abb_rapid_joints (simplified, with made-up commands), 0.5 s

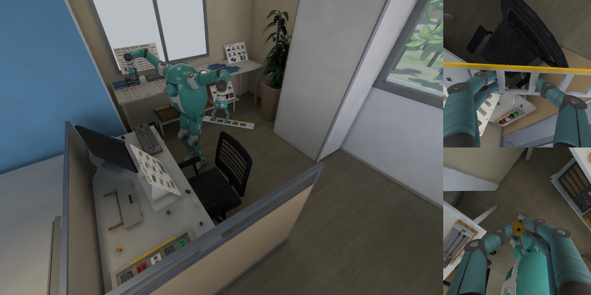R joints 103 117 -75 128 -65 96 5, 279 -397 1100, 0 -1 -100, -86 -50 1, 13, tips 0 -15 145, 12 16 146, -12 15 146. L joints 82 124 -81 69 -67 85 79, 253 744 1106, 17 7 -98, -41 91 0, 60, tips 0 39 145, 12 -38 147, -12 -38 147. Torso joints 476. Base. Camera 1045 1505 1815, -54 -52 -66, -67 74 -3
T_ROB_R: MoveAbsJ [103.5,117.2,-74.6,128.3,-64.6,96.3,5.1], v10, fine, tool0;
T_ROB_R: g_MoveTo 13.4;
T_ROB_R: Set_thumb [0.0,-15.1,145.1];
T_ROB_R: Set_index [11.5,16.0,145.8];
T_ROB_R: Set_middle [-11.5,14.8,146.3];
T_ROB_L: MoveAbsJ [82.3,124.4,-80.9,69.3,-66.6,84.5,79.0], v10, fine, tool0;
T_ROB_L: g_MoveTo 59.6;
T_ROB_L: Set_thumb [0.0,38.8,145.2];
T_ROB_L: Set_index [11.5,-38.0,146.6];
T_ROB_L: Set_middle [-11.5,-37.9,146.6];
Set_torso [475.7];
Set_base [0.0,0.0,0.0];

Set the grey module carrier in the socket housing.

T_ROB_R: g_MoveTo 0.0;
T_ROB_R: Set_thumb [0.0,-1.2,139.2];
T_ROB_R: Set_index [11.5,3.1,140.9];
T_ROB_R: Set_middle [-11.5,5.0,143.0];
T_ROB_L: MoveAbsJ [81.2,126.9,-80.3,81.9,-66.9,80.0,86.0], v150, fine, tool0;
T_ROB_L: g_MoveTo 45.2;
T_ROB_L: Set_thumb [0.0,18.1,140.5];
T_ROB_L: Set_index [11.5,-21.2,143.7];
T_ROB_L: Set_middle [-11.5,-20.2,143.7];
Set_base [-0.1,-0.1,0.0];
